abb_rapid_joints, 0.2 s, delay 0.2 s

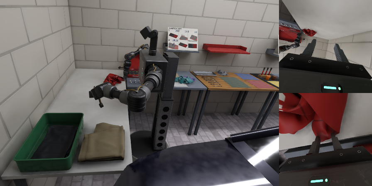R joints 87 104 -113 125 -58 -16 -75, 257 -552 815, 18 1 -98, 1 -100 -1, 36. L joints 87 69 -90 115 -35 27 68, 493 237 1017, 16 -84 -53, 98 18 0, 60. Torso joints 709. Base. Camera 342 1350 1626, -14 -88 -46, -99 12 7
T_ROB_R: MoveAbsJ [86.7,103.9,-112.7,125.0,-57.6,-16.4,-74.8], vmax, fine, tool0;
T_ROB_R: g_MoveTo 36.2;
T_ROB_L: MoveAbsJ [86.9,68.6,-90.1,114.6,-35.4,26.5,68.5], vmax, fine, tool0;
T_ROB_L: g_MoveTo 60.2;
Set_torso [708.7];
Set_base [0.0,0.0,0.0];

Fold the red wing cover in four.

T_ROB_R: MoveAbsJ [86.6,103.8,-113.0,124.8,-57.2,-16.6,-75.1], vmax, fine, tool0;
T_ROB_R: g_MoveTo 30.3;
T_ROB_L: MoveAbsJ [87.0,68.5,-90.1,114.7,-35.5,26.5,68.6], vmax, fine, tool0;
